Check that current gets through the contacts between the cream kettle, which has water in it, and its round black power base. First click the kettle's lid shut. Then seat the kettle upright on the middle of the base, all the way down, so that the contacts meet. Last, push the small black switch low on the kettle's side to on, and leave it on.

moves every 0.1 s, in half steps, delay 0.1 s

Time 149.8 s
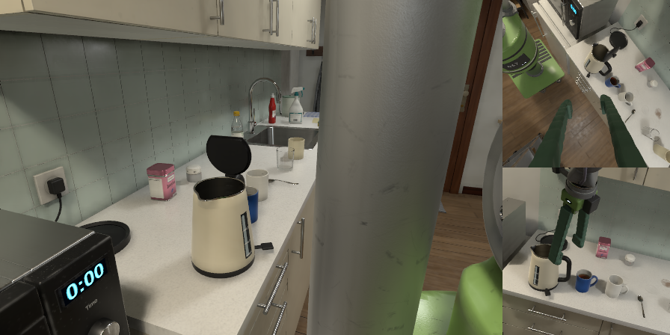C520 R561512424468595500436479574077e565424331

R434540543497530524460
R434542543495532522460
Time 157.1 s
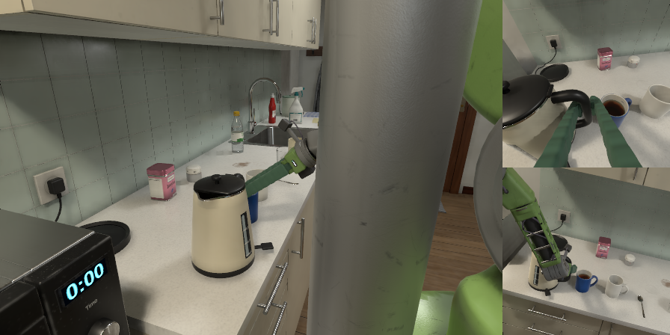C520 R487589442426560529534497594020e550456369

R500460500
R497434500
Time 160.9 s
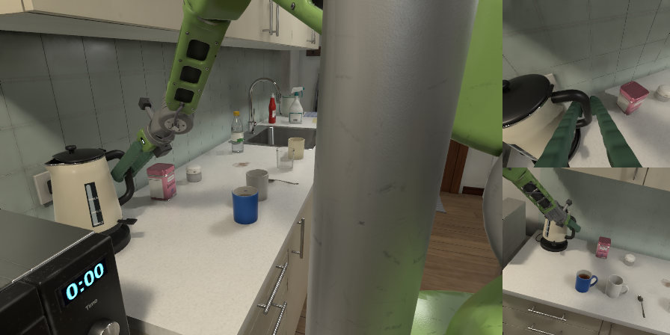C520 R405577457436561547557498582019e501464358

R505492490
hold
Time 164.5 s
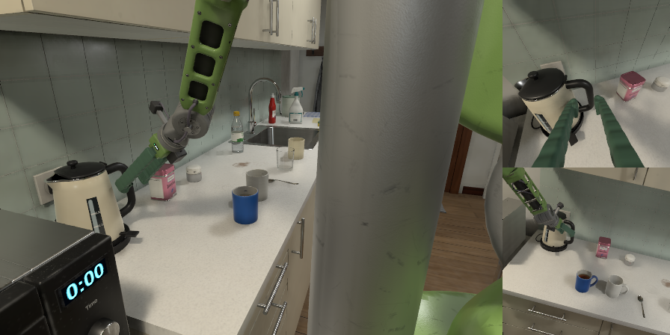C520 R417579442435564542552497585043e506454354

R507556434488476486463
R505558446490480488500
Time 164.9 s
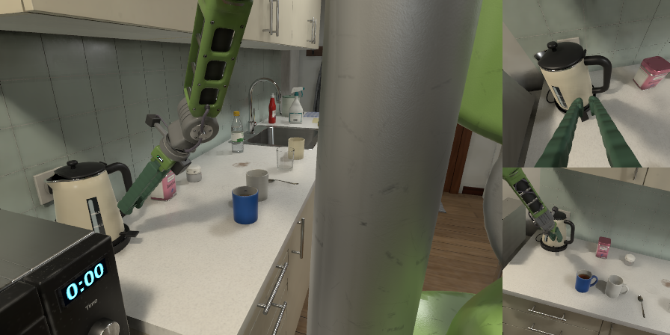C520 R419590428437573526537499593011e506456355

R493542495499498498500
R494528500
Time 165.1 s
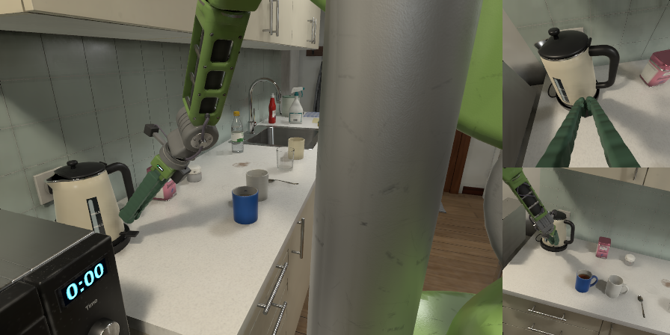C520 R418595426437574524535500594000e505459356

R498514501
hold
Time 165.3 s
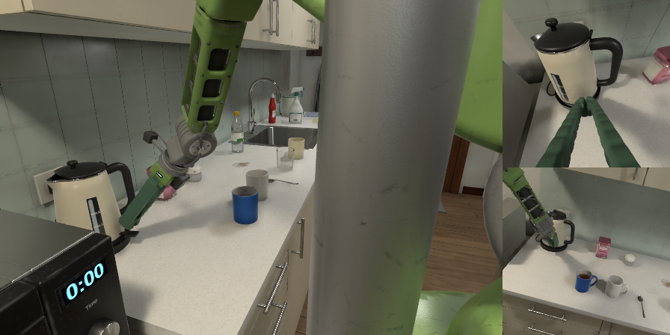C520 R418598426437574523534500594000e503462358

hold
hold
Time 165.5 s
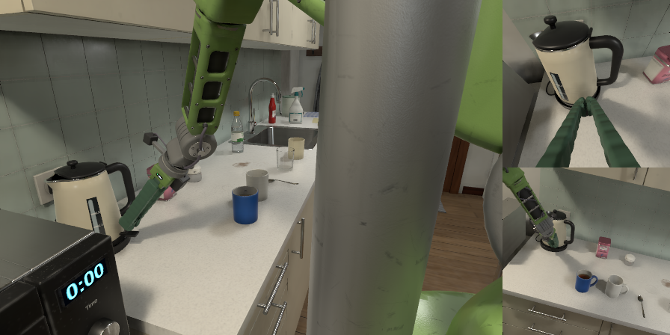C520 R418599426437574523534500594000e503462358

R500510500
R500518500
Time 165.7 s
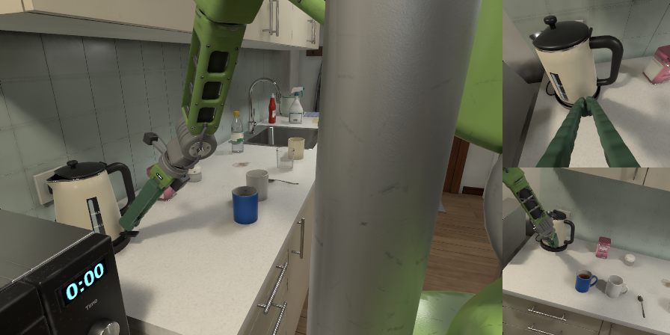C520 R418599426437574523534500594000e503462358

R500522500
R501520502
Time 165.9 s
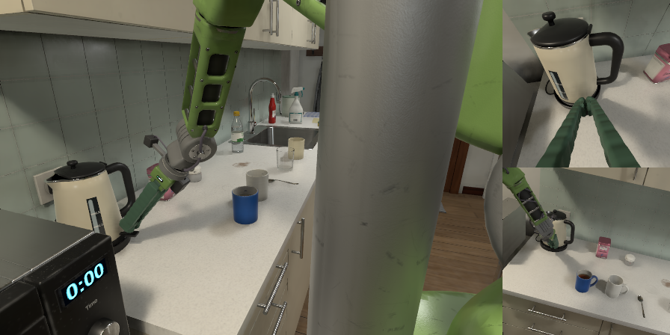C520 R418601426437574523534500594000e503463358

R503518500
R503518500
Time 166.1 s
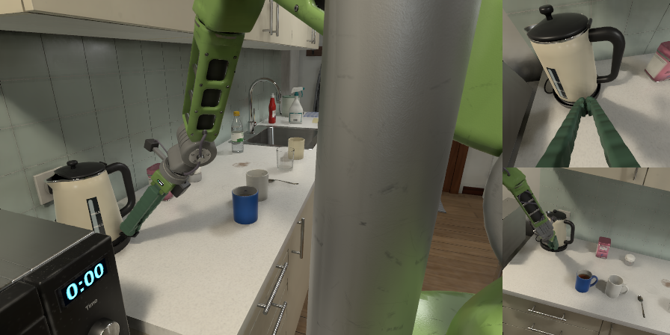C520 R418603426437574523534500594000e502465359

R500512500
hold
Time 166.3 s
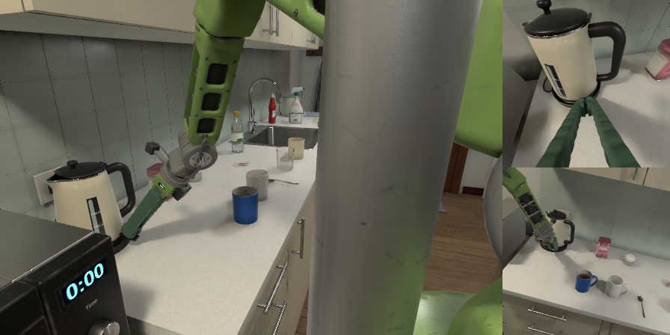C520 R418606426437574523535500594000e502466360

hold
R504482499
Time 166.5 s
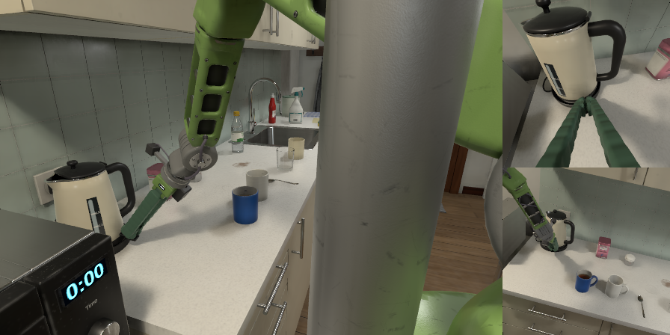C520 R418606426437574523535500594000e502466360

R512460498500500500511
R526440497
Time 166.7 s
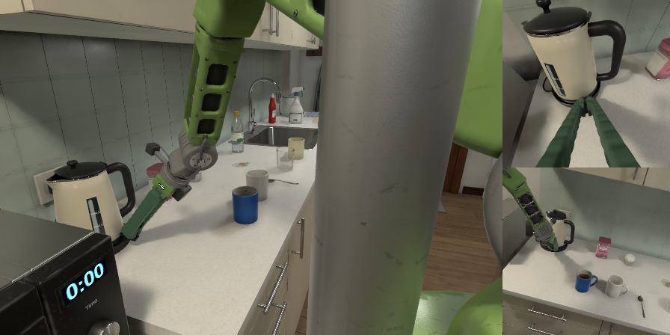C520 R418605426437574523535500594000e503465360

R540432492500500500536
R556432489
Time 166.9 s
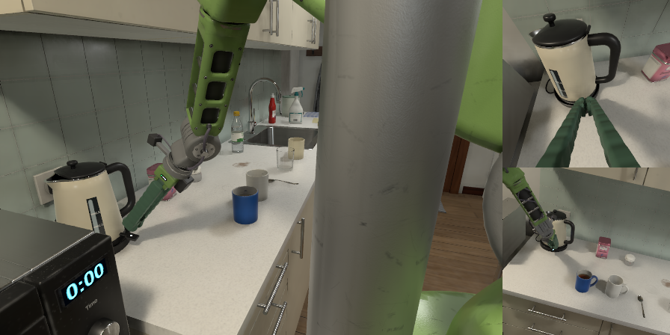C520 R420600426437574523535500594000e505460358

R566438486499498498540
R562446484497498500540
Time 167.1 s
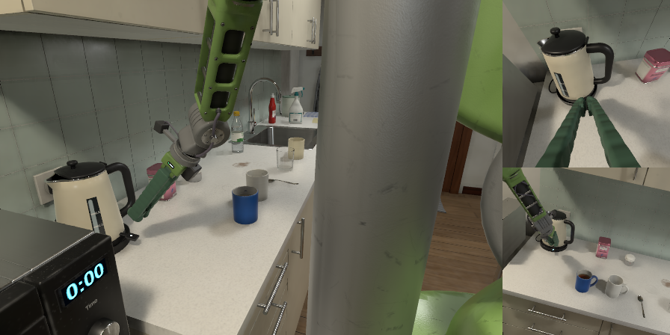C520 R427590425437574524535499594006e510453355

R554456486497500500540
R538470489499500498537
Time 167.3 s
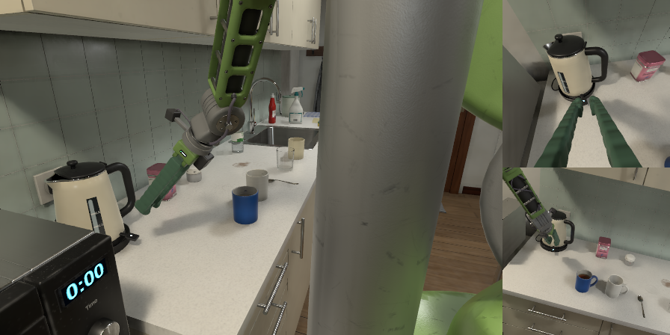C520 R434584423437574523534500594023e515447352

R525480492
hold
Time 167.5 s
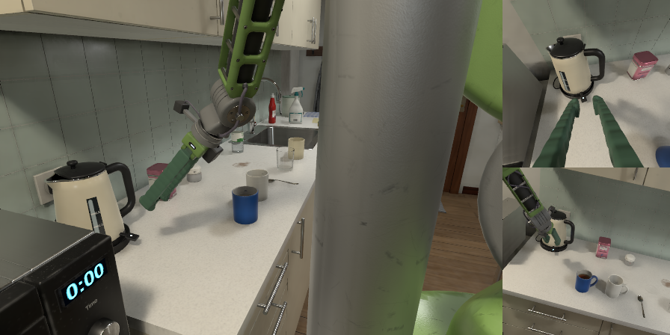C520 R438581422437574524535500594036e519443350

R504498499
hold
